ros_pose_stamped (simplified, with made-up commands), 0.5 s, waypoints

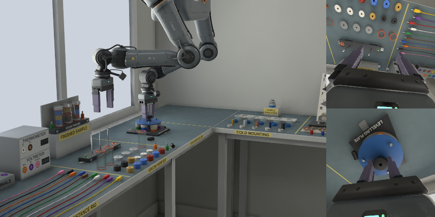R 287 -241 86, 0 0 -100, 34 94 0, 38. L 200 349 247, 0 0 -100, 0 100 0, 94. Base. Camera -930 2206 662, 41 -89 -19, -91 -42 -1
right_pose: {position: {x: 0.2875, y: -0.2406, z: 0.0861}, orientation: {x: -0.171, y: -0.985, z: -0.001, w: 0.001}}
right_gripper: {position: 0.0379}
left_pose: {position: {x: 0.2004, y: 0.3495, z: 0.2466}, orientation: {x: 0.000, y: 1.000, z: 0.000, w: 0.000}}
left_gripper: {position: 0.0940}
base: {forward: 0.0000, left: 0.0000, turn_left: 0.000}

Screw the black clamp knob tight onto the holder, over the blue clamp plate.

right_pose: {position: {x: 0.2866, y: -0.2390, z: 0.0859}, orientation: {x: -0.666, y: -0.746, z: -0.003, w: 0.002}}
right_gripper: {position: 0.0000}
left_pose: {position: {x: 0.2004, y: 0.3499, z: 0.2467}, orientation: {x: 0.000, y: 1.000, z: 0.000, w: 0.000}}
base: {forward: -0.0002, left: -0.0001, turn_left: 0.000}
